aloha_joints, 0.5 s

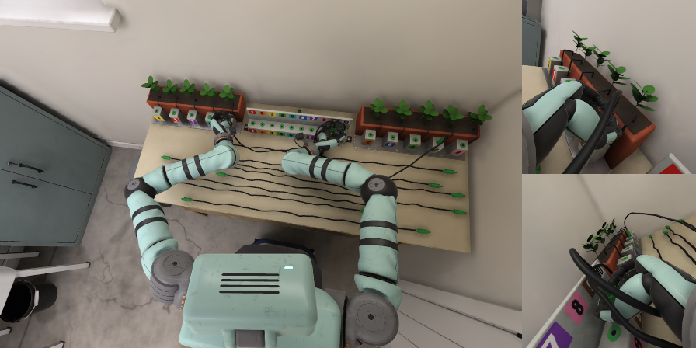R joints 89 25 -98 80 140 147 -35, 635 -131 76, 96 -15 -22, -14 -99 3, 10, tips 14 23 91, 14 56 92, 6 36 62. L joints 59 59 -61 109 148 100 -40, 633 259 94, 89 -25 -37, -27 -96 1, 0, tips 15 -30 89, 16 -44 91, 5 -37 60. Torso joints 215. Base. Camera 195 -36 940, 25 15 -96, 18 -98 -10
[1.029, 1.028, -1.056, 1.909, 2.575, 1.741, -0.704, 0.00, 0.015, -0.030, 0.089, 0.016, -0.044, 0.091, 0.005, -0.037, 0.060, 1.562, 0.435, -1.702, 1.394, 2.451, 2.574, -0.614, 0.12, 0.014, 0.023, 0.091, 0.014, 0.056, 0.092, 0.006, 0.036, 0.062, 0.215, 0.000, 0.000, 0.000]

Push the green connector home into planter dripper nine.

[0.994, 0.999, -1.062, 1.855, 2.556, 1.687, -0.664, 0.00, 0.017, -0.043, 0.084, 0.018, -0.034, 0.084, 0.005, -0.037, 0.055, 1.548, 0.426, -1.682, 1.362, 2.455, 2.541, -0.613, 0.12, 0.014, 0.023, 0.091, 0.014, 0.056, 0.092, 0.006, 0.036, 0.061, 0.214, 0.000, 0.000, 0.000]
